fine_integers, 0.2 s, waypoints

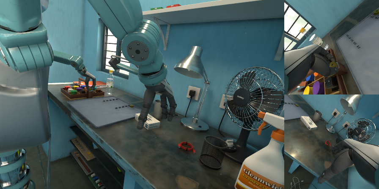R 302 -500 206, 0 0 -100, 100 0 0, 96, tips 15 -12 123, 21 106 124, 4 106 125. L 501 300 85, 0 1 -100, -98 -18 0, 18, tips 16 -31 124, 21 -64 125, 4 -65 125. Base. Camera -10 -728 376, 71 66 -25, 70 -70 13
30172,-50028,20587,-22203,-22219,-12,9600,1505,-1194,12310,2121,10563,12425,405,10616,12530,50083,29952,8524,-24104,20114,103,1829,1592,-3115,12401,2120,-6418,12503,353,-6470,12511,0,0,0

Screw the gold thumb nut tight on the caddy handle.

30197,-50030,20583,-22207,-22219,4,9600,1501,-1189,12311,2123,10560,12426,403,10614,12531,50037,30014,8427,-19343,24796,65,321,1567,-4070,12108,2086,-5938,12382,386,-6115,12401,5,-4,-1
